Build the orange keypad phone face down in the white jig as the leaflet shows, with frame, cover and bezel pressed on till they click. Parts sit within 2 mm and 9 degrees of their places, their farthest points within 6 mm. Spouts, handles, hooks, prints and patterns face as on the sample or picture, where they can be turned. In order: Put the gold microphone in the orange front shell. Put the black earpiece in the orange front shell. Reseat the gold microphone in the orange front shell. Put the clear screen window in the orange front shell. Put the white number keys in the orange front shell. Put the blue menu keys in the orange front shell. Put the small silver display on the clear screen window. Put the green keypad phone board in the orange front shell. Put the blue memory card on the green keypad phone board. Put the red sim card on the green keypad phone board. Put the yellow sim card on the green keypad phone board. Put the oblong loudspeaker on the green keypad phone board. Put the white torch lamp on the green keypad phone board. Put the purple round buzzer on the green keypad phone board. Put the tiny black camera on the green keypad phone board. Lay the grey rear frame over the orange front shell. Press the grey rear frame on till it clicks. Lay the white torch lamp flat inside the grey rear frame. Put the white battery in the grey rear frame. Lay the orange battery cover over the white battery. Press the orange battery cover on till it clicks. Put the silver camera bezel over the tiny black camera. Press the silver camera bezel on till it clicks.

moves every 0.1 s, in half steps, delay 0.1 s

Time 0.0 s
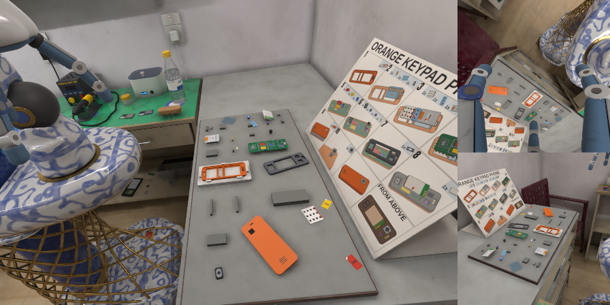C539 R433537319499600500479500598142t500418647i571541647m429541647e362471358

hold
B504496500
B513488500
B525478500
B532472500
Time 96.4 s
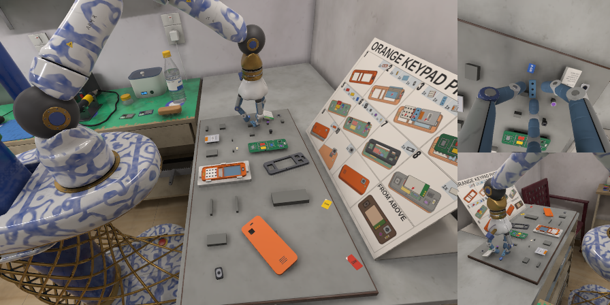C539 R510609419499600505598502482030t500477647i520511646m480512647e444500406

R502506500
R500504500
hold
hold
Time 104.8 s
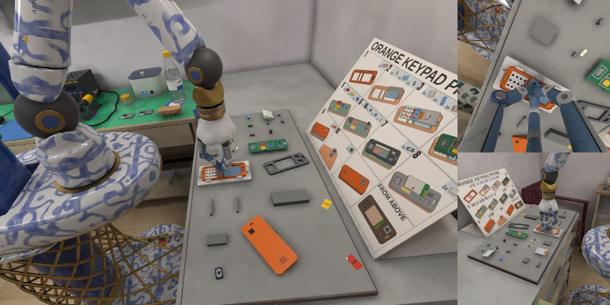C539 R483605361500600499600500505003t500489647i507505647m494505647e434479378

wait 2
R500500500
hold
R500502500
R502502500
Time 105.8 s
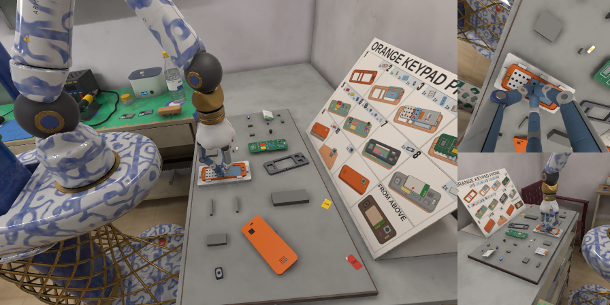C539 R483606360500600498600500505003t500489647i507505647m494505647e435479378

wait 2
Rt500503498m502498498
Rt500500499i501500499m498500499
Rt500497499i505502500m494502499
Rt500496500i506503500m493503500
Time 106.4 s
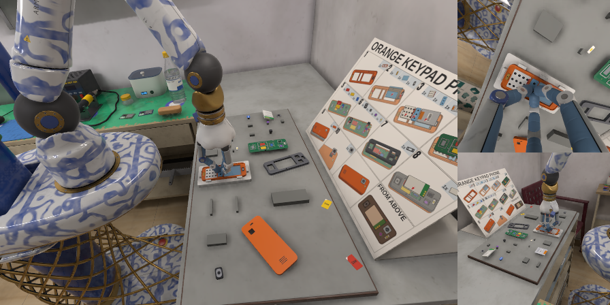C539 R483606360500600498600500505004t500488647i508505646m493505646e435479378

hold
hold
hold
hold
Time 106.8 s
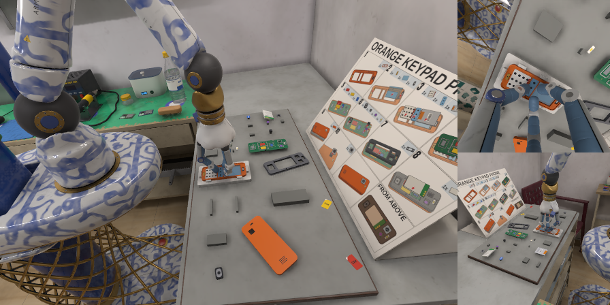C539 R483606360500600498600500505015t500485647i513508646m486508647e435479378

R500498500
R500496500
R500494500
R500492500
R500492500
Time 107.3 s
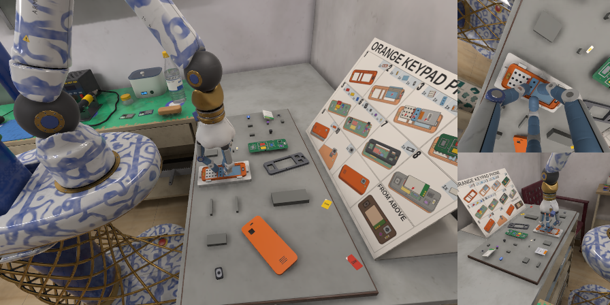C539 R483605360500600498600500505015t500485647i513508646m486508647e435479378

hold
R500498500
R500498500
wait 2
R499498504500496500500t500497500i502501500m498501500
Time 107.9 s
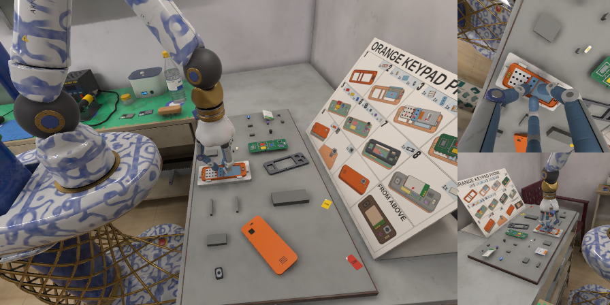C539 R483604360500600498600500505015t500485647i513508646m486508647e434479378

R496494511500488500500t500492500i507504500m493504500
R493492522500476500500t500487500i512506500m489506500
R492490535500464500500
R489486548500450500500
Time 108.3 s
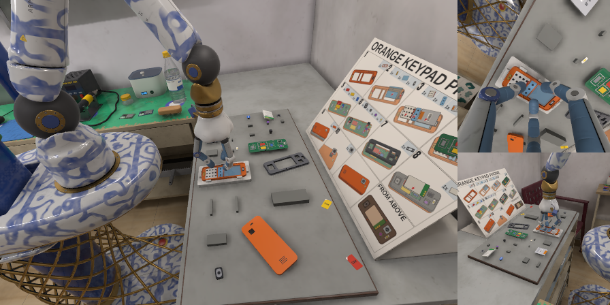C539 R482603365500600498597500522037t500473647i523513646m478513647e431477378

R485484561500438500500i503502500m497502500
R484488572500426500500
R483496578500416500500
R482506582500414500500
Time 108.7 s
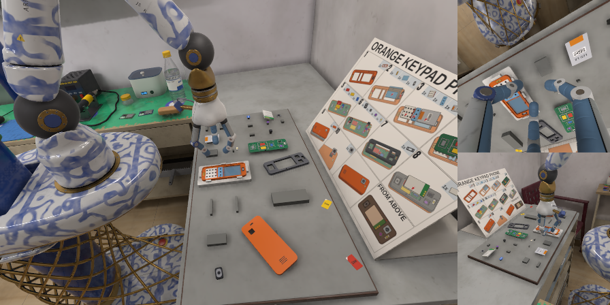C539 R479601380501600498571501570042t500471647i526515646m475515647e426475378

R482514582500416502500
R483518576502422501500
R484518565502432500500
R487516550502446500500
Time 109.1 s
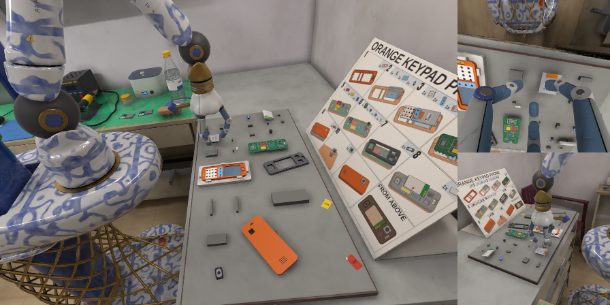C539 R475605397501600498520501598043t500471647i526515646m475515647e427477382

R491514539502458501500
R494510526500472500500
R496508517500484500500
hold
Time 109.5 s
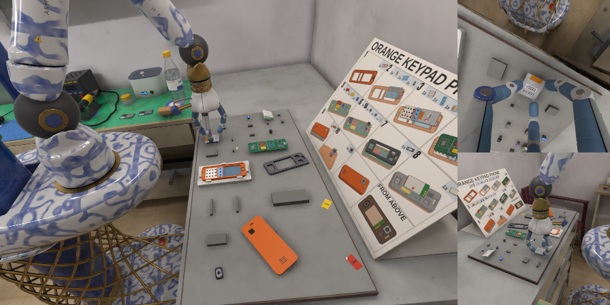C539 R474607403500600499496502600043t500471647i526515646m475515647e429478385

hold
hold
hold
R502502500
R501504498
